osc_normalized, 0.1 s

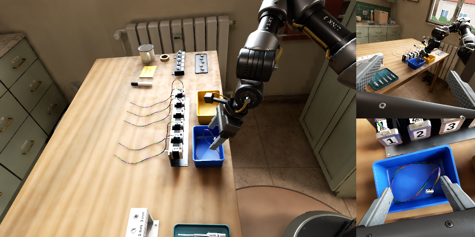R 275 -583 86, 36 -29 -89, -64 -77 0, 80. L 388 68 385, -4 -100 -7, -100 4 -2, 110. Camera 600 -252 664, -36 -59 -72, -79 60 -11

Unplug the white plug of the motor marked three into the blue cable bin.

[-0.007, 0.006, 0.108, 0.017, 0.007, 0.001, -0.45, 0.000, 0.000, 0.000, 0.000, 0.000, 0.000, -1.00]
